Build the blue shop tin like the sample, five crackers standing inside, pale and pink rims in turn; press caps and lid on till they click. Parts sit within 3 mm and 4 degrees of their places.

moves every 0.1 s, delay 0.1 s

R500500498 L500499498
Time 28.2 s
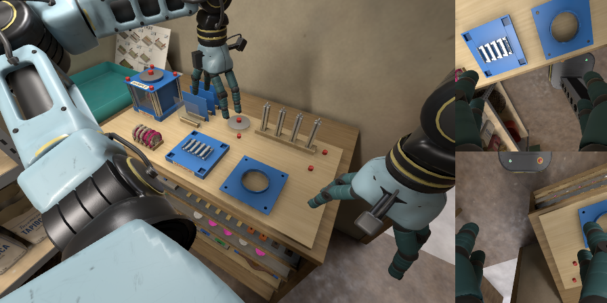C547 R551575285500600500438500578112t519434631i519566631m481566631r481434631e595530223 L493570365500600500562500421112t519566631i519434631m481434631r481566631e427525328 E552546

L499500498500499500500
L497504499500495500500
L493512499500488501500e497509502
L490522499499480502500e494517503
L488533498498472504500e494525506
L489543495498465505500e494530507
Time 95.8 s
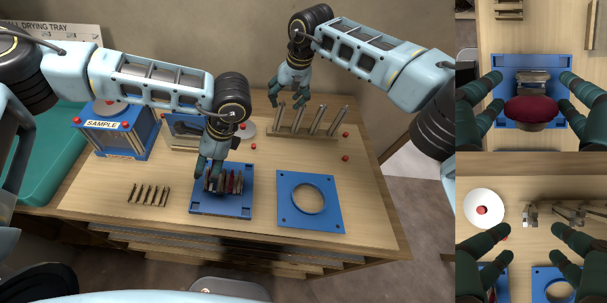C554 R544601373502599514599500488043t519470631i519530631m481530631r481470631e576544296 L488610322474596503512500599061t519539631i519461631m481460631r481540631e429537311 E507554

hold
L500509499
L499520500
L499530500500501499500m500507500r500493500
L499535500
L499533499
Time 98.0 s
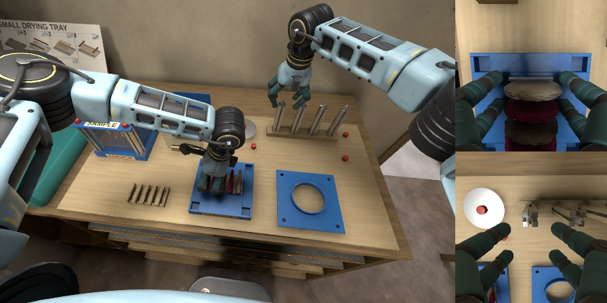C554 R544601373502599514599500488043t519470631i519530631m481530631r481470631e576544296 L487628323475597504513499599061t519539631i519461631m481461631r481540631e431547312 E507554

Lt500512500i500488500m500494500r500504501
Lt500511500m500492500r500506501
Lm500491500r500508500
Lm500493500r500507499
Lm500495500r500505499
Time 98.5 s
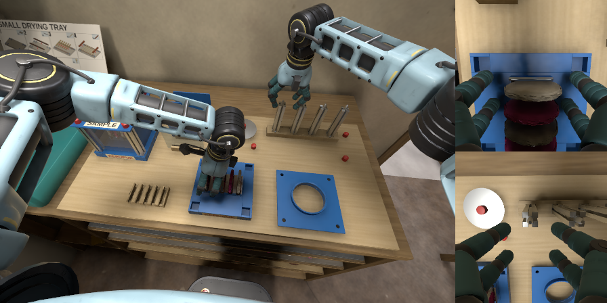C554 R544601373502599514599500488043t519470631i519530631m481530631r481470631e576544296 L487628323475597504513500599085t519551631i519450631m481453631r481547632e431547312 E507554

Lr500503499
L500498499
L500496499r500501500
L499496499r500501500
L497498499
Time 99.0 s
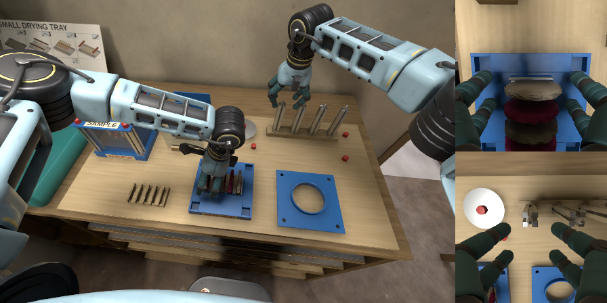C554 R544601373502599514599500488043t519470631i519530631m481530631r481470631e576544296 L487628323475597504513500599085t519551631i519449631m481449631r481551631e430546312 E507554

L493499500
L489500501
L486500502
L486501502
L489500501
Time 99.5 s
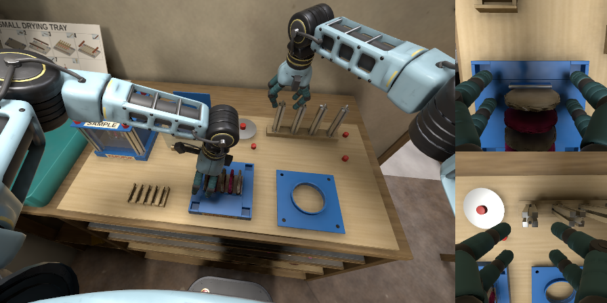C554 R544601373502599514599500488043t519470631i519530631m481530631r481470631e576544296 L484628323475597504513499599085t519551631i519449631m481449631r481551631e428546311 E507554

hold
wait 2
L500500499
hold
Lt500489500i500512500m500511500r500488500
L500501499
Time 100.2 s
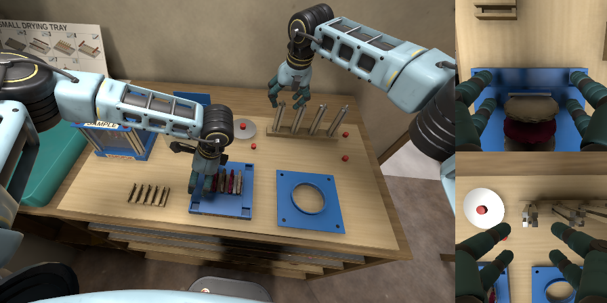C554 R544601373502599514599500488043t519470631i519530631m481530631r481470631e576544296 L482628324475597504513500599085t519551631i519449631m481449631r481551631e425546311 E507554

L501501499t500494500i500504500m500505500r500496500
Lt500497500i500506500m500506500r500494500
Lt500498500i500503500m500503500r500497500
Li500505500m500504500r500495500
Lt500497500i500505500m500506500r500494500
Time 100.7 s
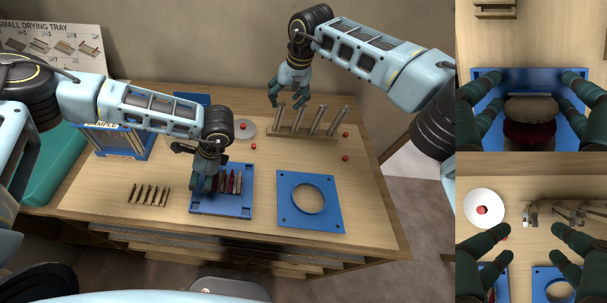C554 R544601373502599514599500488043t519470631i519530631m481530631r481470631e576544296 L482628324475597504513500599064t519541631i519460631m481459632r481541631e426546311 E507554

Lt500495499i500506499m500508499r500492499
L500498499
L500497498t500501500i500497500m500502500r500499500
L499496498m500502500
L499497497
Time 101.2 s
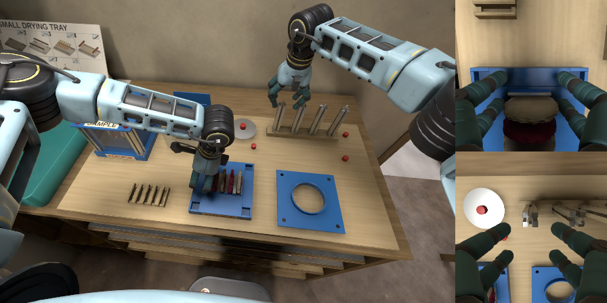C554 R544601373502599514599500488043t519470631i519530631m481530631r481470631e576544296 L482628324475597504513500599054t519536631i519466631m481460631r481540631e426546311 E507554

L499499497r500498500e500498500
L500502497t500501500m500503500r500497500e501498500
L500503498
Lm500504500
Lr500496500
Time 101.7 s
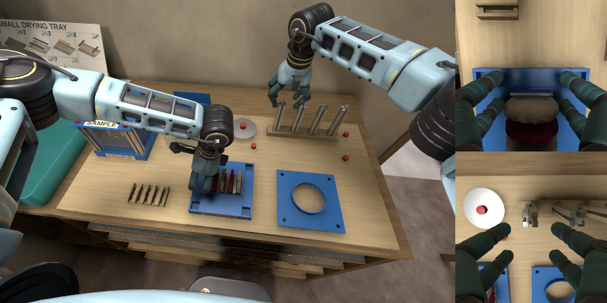C554 R544600373502599514599500488043t519470631i519530631m481530631r481470631e576544296 L482627323475597504513500599061t519539631i519462631m481459631r481541631e426544311 E507554

hold
Lm500505499
Lr500495500
Lt500507500i500493500m500498500r500502500
Lt500512500i500487500m500490500r500509500
Lm500489500r500511500
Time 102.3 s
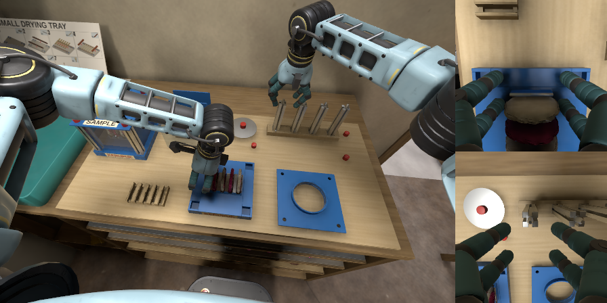C554 R544600373502599514599500488043t519470631i519530631m481530631r481470631e576544296 L482627323475597504513500599064t519541631i519460631m481460631r481541631e426544311 E507554

Lm500491500
Lm500496500r500504500
hold
hold
L500498498
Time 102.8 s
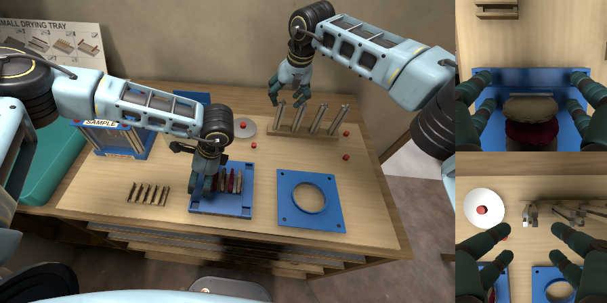C554 R544600373502599514599500488043t519470631i519530631m481530631r481470631e576544296 L482627323475597504513500599085t519551631i519449631m481449631r481551631e426544311 E507554

L500495498
L500489499
L500483499
L500479499
L500478499
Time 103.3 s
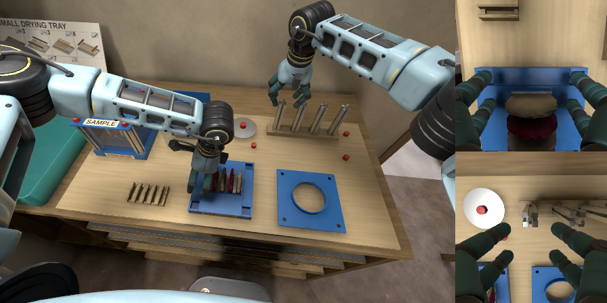C554 R544600373502599514599500488043t519470631i519530631m481530631r481470631e576544296 L482624323475597504513499599085t519551631i519449631m481449631r481551631e425543311 E507554

L500484499
hold
hold
hold
hold
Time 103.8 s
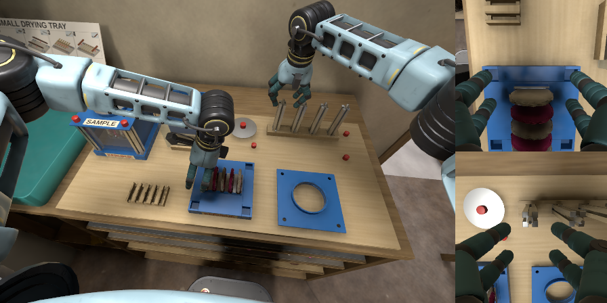C554 R544600373502599514599500488043t519470631i519530631m481530631r481470631e576544296 L482619323475597504513500599085t519551631i519449631m481449631r481551631e424540310 E507554

R500510499
R499521500
R499529501
R499530500
R500521499500500500500
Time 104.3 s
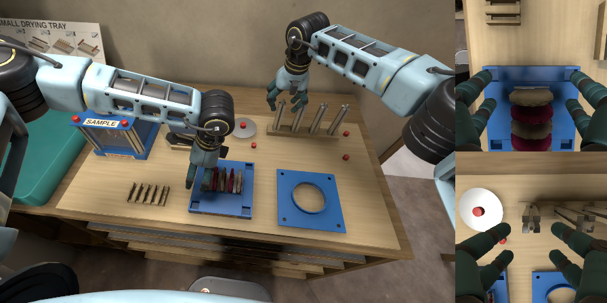C554 R544606374502599514599500488043t519470631i519530631m481530631r481470631e575546296 L482619323475597504513500599085t519551631i519449631m481449631r481551631e424540310 E507554

hold
hold
hold
hold
R500500499t500506500i500494500m500494500r500506500 L491494499500500499500
R501501499t500512500i500488500m500488500r500512500 L480487499499500497500
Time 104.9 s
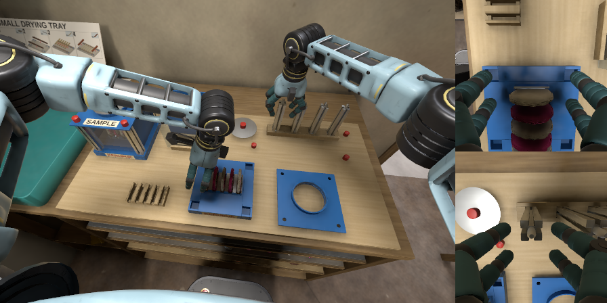C554 R544610374502599514599500489043t519470631i519530631m481530631r481470631e574549296 L482619323475597504513500599085t519551631i519449631m481449631r481551631e424540310 E507554

Rt500512500i500488500m500488500r500512500 L463477500499500495500
Rt500503500i500497500m500497500r500503500 L449469500499500493500
R499499498t500506498i500490497m500490497r500510497 L438462500499500492500
Rt500513495i500479492m500479492r500521492 L432457499499500491500
Rt500520491i500470485m500470485r500530485 L429455499499500491500
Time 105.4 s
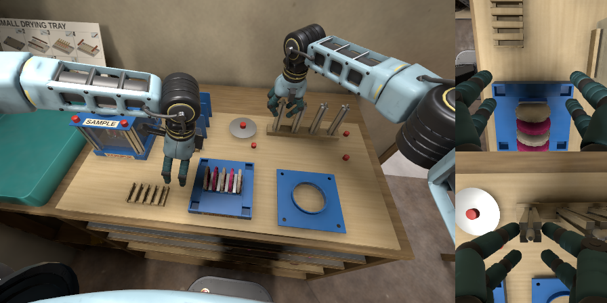C554 R544611374502599514599500489018t519483630i519517630m481516630r481484630e574549296 L465608324484599503513499599085t519551631i519449631m481449631r481551631e400537297 E507554

R500497498t500519492i500471485m500476487r500524487 L428455500499500491500
R501488498t500520492i500471485m500482490 L431457499498501492500
R500476497m500483490r500517490 L437460499498501492500
R493462490 L449468499499501494500
R484453480i500470484 L462476499499500496500
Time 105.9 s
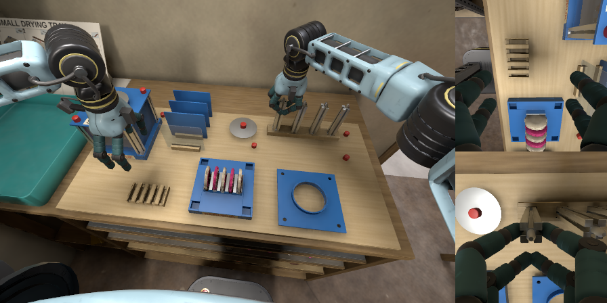C554 R544608374502599514599500489015t519485630i519516630m481505626r481495626e575548296 L440592324496600501513499599085t519551631i519449631m481449631r481551631e382541276 E507554

R471455465 L477485499
R459463452
R451470442 L497497499500500500500
R447474438
R446475437
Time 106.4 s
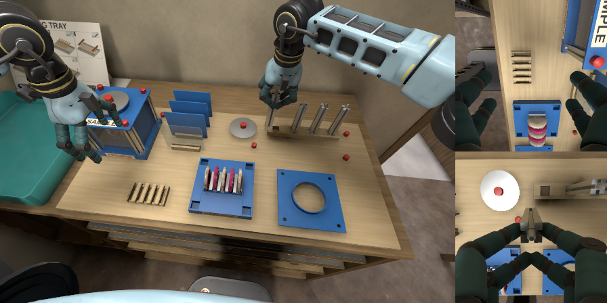C554 R530591359502599515599500488015t519485630i519516630m481505626r481495626e581537294 L430586325500600501513499599085t519551631i519449631m481449631r481551631e379543268 E507554

R445475437
R445476437
R446476437
R446476437
R446477436e467481501
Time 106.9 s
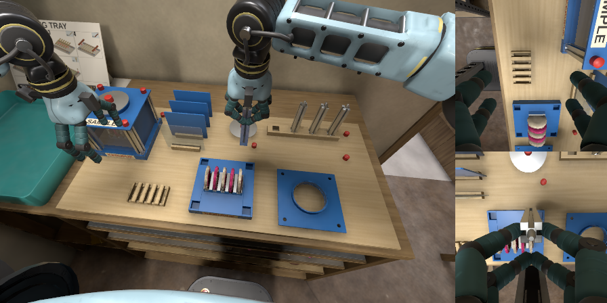C554 R509582337502599515599500489015t519485630i519516630m481505626r481495626e577532294 L430586325500600501513499599085t519551631i519449631m481449631r481551631e379543269 E507554

R444483436e461482500
R445493436
R448512440
R454532446
R466550459 L501499499
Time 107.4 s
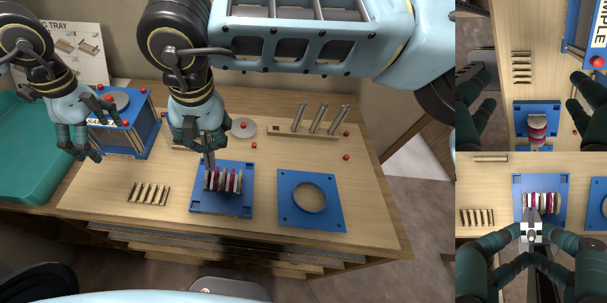C554 R487577312502599514599499488015t519485630i519516630m481505626r481495626e562525294 L430586325500600501513499599085t519551631i519449631m481449631r481551631e379543269 E507554

R478558472
R489554484
R495543491
R499526495
hold
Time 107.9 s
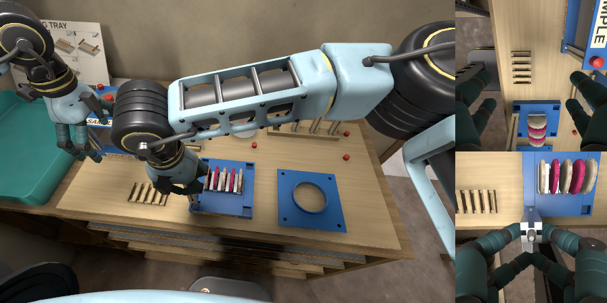C554 R478598302502599514599499488015t519485630i519516630m481505626r481495626e553533296 L430586325500600501513499599085t519551631i519449631m481449631r481551631e379543269 E507554

hold
hold
hold
hold
hold
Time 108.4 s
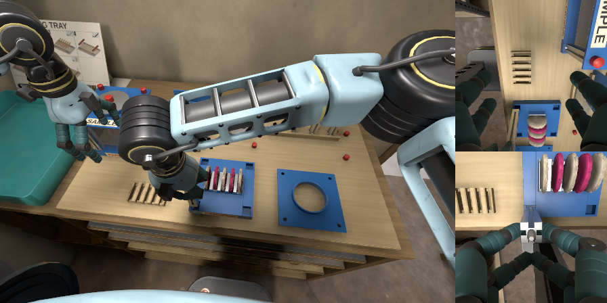C554 R477601301502599513599500489015t519485630i519516630m481505626r481495626e552534296 L430586325500600501513499599085t519551631i519449631m481449631r481551631e379543269 E507554

R501499499 L502499499
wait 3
R501503500501501500500
R500507500501502500500
R500512500
R500515500501501500500
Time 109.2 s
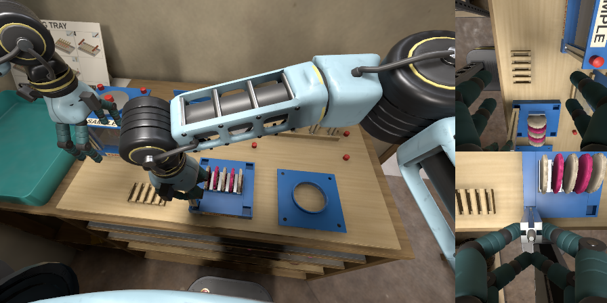C554 R477602301502599514599500488015t519485630i519516630m481505626r481495626e552534296 L430586325500600501513499599085t519551631i519449631m481449631r481551631e379543269 E507554

R501518499
R501518499
R501514499
hold
hold
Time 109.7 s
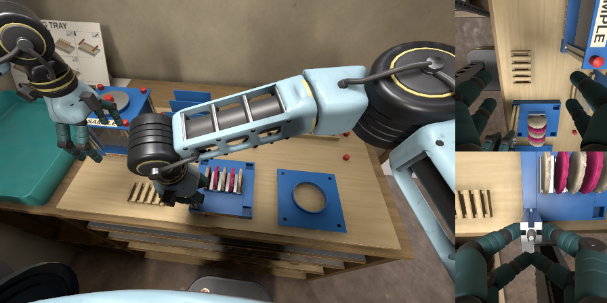C554 R477609302502599515599500487015t519485630i519516630m481505626r481495626e551537297 L431586325500600501513499599085t519551631i519449631m481449631r481551631e379543269 E507554

hold
L501499499
hold
Rt500510497i500484494m500491496r500509496
Rt500499500i500500501m500500499r500501500
Rt500498500i500502500m500502500r500498500
Rt500496500i500504500m500504500r500496500
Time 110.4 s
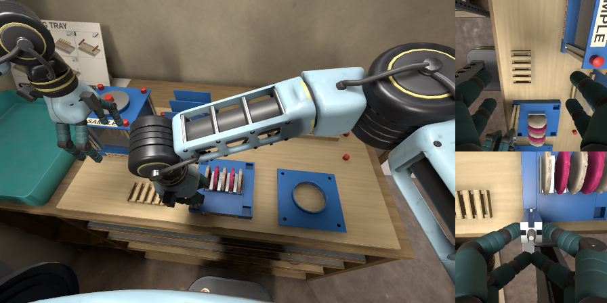C554 R477609302502599515599500487018t519483630i519517631m481507627r481494627e551537297 L431586325500600501513499599085t519551631i519449631m481449631r481551631e379543269 E507554

Rt500490500i500510499m500513502r500486502
Rt500486500i500514499m500518503r500482503
Rt500491500i500509500m500517503r500483503
Rm500512502r500488502
Rt500500501
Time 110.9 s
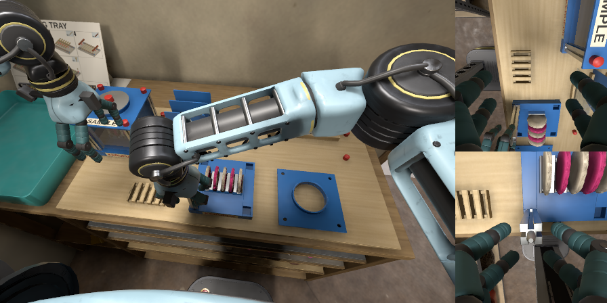C554 R477609302502599515599500487043t519470630i519530630m481524630r481476630e551537297 L431586325500600501513499599085t519551631i519449631m481449631r481551631e379543269 E507554

Rm500504501r500496501
R501498499
R501495499
R501488499
R501479499
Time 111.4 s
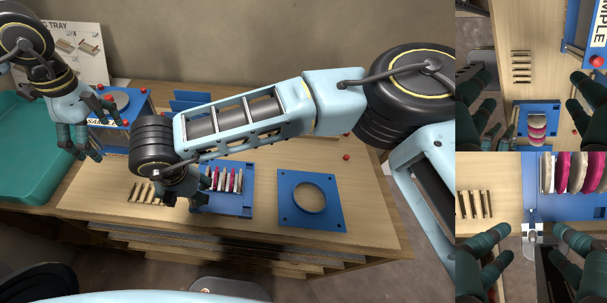C554 R477609302502599515599500487044t519470631i519530631m481529631r481471631e551537297 L431586325500600501513499599085t519551631i519449631m481449631r481551631e379543269 E507554

R505466501
R511452507
R523449517
R538455531
R552470542
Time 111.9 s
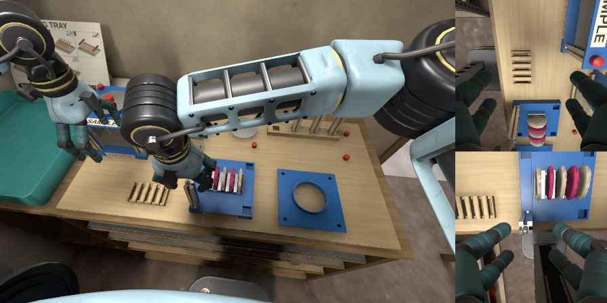C554 R481593305502599515599500487044t519470631i519530631m481529631r481471631e555531296 L431586325500600501513499599085t519551631i519449631m481449631r481551631e379543269 E507554

R561486550
R565498553
R566504553500500499500
R566506553
R566506553500499499500
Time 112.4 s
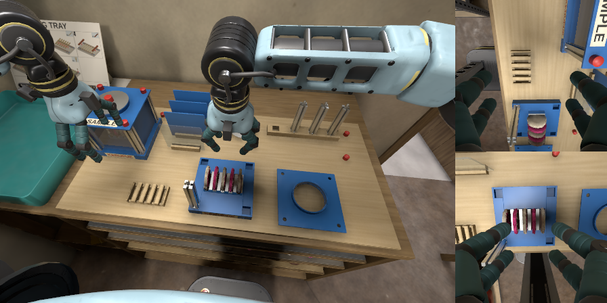C554 R505589326501599514599500487044t519470631i519530631m481529631r481471631e575531294 L430586325500600501513499599085t519551631i519449631m481449631r481551631e379543269 E507554

R566507554
R566507554
R566507554
R566506554
R566507554
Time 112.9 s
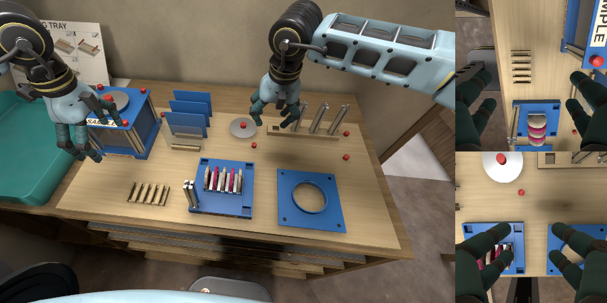C554 R531591348502599513599500488044t519470631i519530631m481529631r481471631e588536291 L430586325500600501513499599085t519551631i519449631m481449631r481551631e379543269 E507554

R566508554
R561515549
R552526542
R539534531501499499500
R525537520
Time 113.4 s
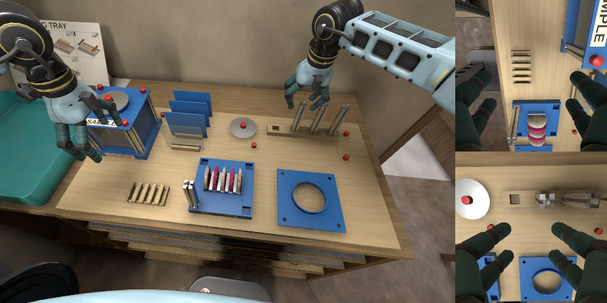C554 R556598368501599513599500488044t519470631i519530631m481529631r481471631e589541291 L430586325500600501513499599085t519551631i519449631m481449631r481551631e379543269 E507554

R514534511
R506529505501500500500
R502521501
hold
hold
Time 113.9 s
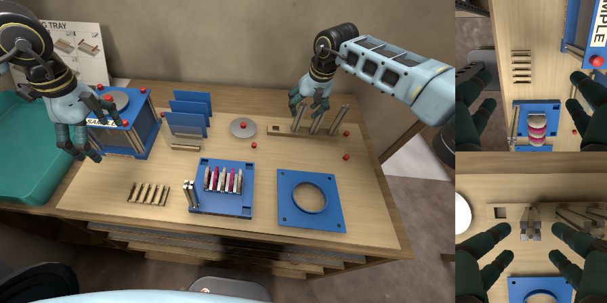C554 R561610373502599513599500488044t519470631i519530631m481529631r481471631e586548293 L430586325500600501513499599085t519551631i519449631m481449631r481551631e379543269 E507554

hold
hold
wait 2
Rt500512500i500489500m500488500r500512500
R500499497
Rt500512500i500488500m500488500r500512500
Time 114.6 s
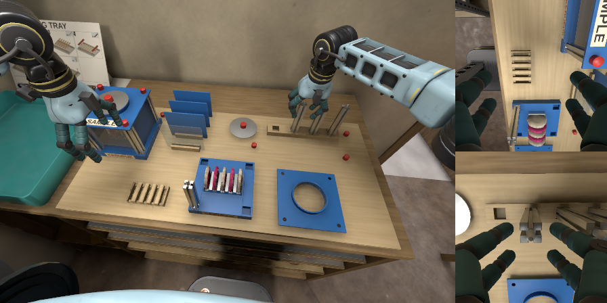C554 R561610373502599514599500488033t519476632i519526631m481524631r481476631e586548293 L430586325500600501513499599085t519551631i519449631m481449631r481551631e379543269 E507554

Ri500496500m500495500r500506500
Ri500496500m500496500r500504500
R501500499t500505498i500494498m500494498r500506498
Rt500511495i500484494m500485494r500515494
R501498499t500514494i500479491m500481491r500519491
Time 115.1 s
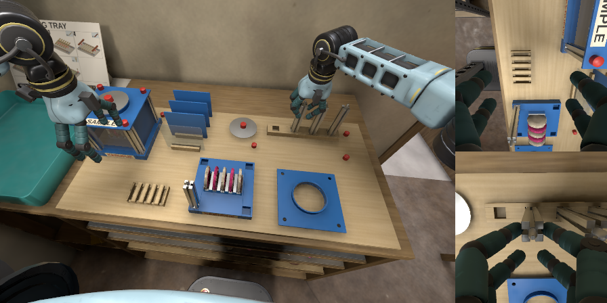C554 R560610372502599514599500488018t519485631i519519631m481514630r481487630e586548293 L430586325500600501513499599085t519551631i519449631m481449631r481551631e379543269 E507554

R501489498m500486493r500514493
R499477497i500479492m500491496
R489465493i500480492r500509496
R476459488
R457467479t500513495i500479491m500490495r500510495e494479501
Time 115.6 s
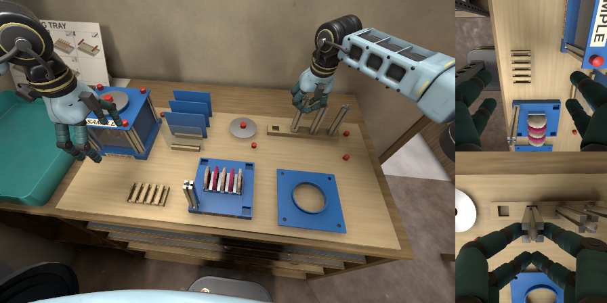C554 R559603371502599514599500488016t519486630i519518631m481506627r481494627e587546292 L430586325500600501513499599085t519551631i519449631m481449631r481551631e378543268 E507554

R441480472t500514494i500477490m500489494r500511494
R430491467i500478491m500490495r500511495
R426496464t500513495i500479491r500510495
R425497464
R425498463i500480492m500491496r500509496
